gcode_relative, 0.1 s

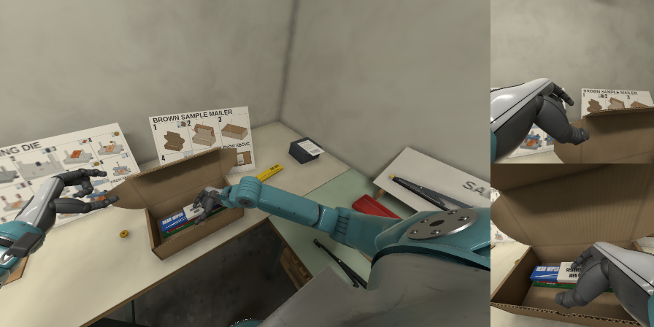R 482 -57 78, 2 75 -66, 97 -17 -17, 38, tips 15 10 125, 15 83 126, 6 43 74. L 533 115 264, 39 -75 -54, -88 -14 -45, 38, tips 15 -10 124, 15 -83 126, 6 -43 74. Base. Head -31 42. Camera 139 -43 569, 64 -38 -67, -51 -86 0

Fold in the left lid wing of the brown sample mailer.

T1 G91 G1 X0.0 Y0.0 Z0.0 A0.0 B0.0 C0.0 S41.9
T2 G91 G1 X6.7 Y15.4 Z-17.4 A-1.2 B4.2 C-1.3 S37.9
